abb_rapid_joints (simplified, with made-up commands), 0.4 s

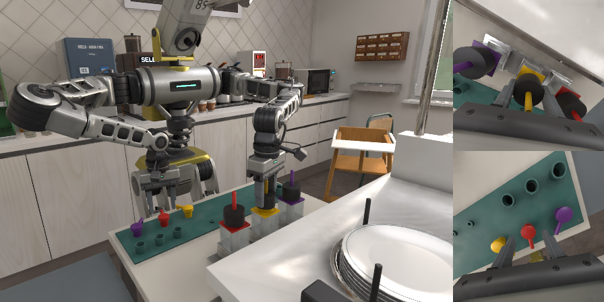R joints 90 50 -127 140 -119 67 -70, 244 -178 871, 0 0 -100, -24 -97 0, 54. L joints 83 11 -93 73 85 -84 79, 493 13 937, 0 0 -100, 28 -96 0, 51. Torso joints 458. Base. Camera 977 -457 1279, -78 56 -30, 59 81 -2
T_ROB_R: MoveAbsJ [90.3,50.0,-127.1,139.7,-119.5,66.8,-70.2], v10, fine, tool0;
T_ROB_R: g_MoveTo 54.3;
T_ROB_L: MoveAbsJ [83.2,10.7,-92.6,72.8,84.9,-84.4,78.6], v10, fine, tool0;
T_ROB_L: g_MoveTo 50.8;
Set_torso [458.1];
Set_base [0.0,0.0,0.0];

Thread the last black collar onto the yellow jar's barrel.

T_ROB_L: MoveAbsJ [83.0,10.6,-92.7,72.8,84.6,-84.2,74.9], v10, fine, tool0;
T_ROB_L: g_MoveTo 47.0;
Set_base [-0.1,0.0,0.0];
